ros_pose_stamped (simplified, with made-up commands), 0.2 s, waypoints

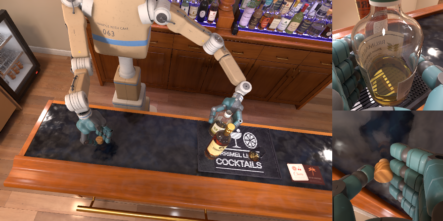R 646 7 58, 13 18 -97, -81 59 0, 25, tips 0 -36 179, 43 15 183, 14 15 183, -14 15 184, -43 15 183. L 504 640 92, 84 -48 -27, -50 -87 -1, 80, tips 0 56 180, 43 -50 184, 14 -50 184, -14 -50 184, -43 -50 184. Camera 1051 314 972, -56 2 -83, -9 99 8
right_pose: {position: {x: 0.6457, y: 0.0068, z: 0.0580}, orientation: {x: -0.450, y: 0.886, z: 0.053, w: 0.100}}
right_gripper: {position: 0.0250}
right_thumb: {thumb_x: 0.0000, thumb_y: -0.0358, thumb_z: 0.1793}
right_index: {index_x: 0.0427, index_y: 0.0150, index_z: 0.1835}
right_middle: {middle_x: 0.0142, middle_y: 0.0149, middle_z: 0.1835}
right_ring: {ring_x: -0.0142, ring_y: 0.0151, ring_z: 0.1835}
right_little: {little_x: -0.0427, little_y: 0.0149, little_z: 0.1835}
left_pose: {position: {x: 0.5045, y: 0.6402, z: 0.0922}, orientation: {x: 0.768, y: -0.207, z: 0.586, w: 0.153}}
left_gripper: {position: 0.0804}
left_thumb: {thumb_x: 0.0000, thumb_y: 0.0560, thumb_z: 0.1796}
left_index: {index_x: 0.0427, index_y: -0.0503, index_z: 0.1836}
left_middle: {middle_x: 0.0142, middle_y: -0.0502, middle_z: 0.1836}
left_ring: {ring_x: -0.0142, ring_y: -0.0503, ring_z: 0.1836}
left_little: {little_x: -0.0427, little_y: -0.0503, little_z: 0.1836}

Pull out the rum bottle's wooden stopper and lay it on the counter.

right_pose: {position: {x: 0.6456, y: 0.0069, z: 0.0543}, orientation: {x: -0.450, y: 0.886, z: 0.053, w: 0.100}}
right_gripper: {position: 0.0103}
right_thumb: {thumb_x: 0.0000, thumb_y: 0.0014, thumb_z: 0.1638}
right_index: {index_x: 0.0427, index_y: -0.0027, index_z: 0.1757}
right_middle: {middle_x: 0.0142, middle_y: -0.0027, middle_z: 0.1757}
right_ring: {ring_x: -0.0142, ring_y: -0.0026, ring_z: 0.1758}
right_little: {little_x: -0.0427, little_y: -0.0027, little_z: 0.1757}
left_pose: {position: {x: 0.5043, y: 0.6409, z: 0.0913}, orientation: {x: 0.770, y: -0.205, z: 0.584, w: 0.155}}
left_gripper: {position: 0.0655}
left_thumb: {thumb_x: 0.0000, thumb_y: 0.0148, thumb_z: 0.1709}
left_index: {index_x: 0.0427, index_y: -0.0296, index_z: 0.1806}
left_middle: {middle_x: 0.0142, middle_y: -0.0295, middle_z: 0.1806}
left_ring: {ring_x: -0.0142, ring_y: -0.0286, ring_z: 0.1806}
left_little: {little_x: -0.0427, little_y: -0.0287, little_z: 0.1806}
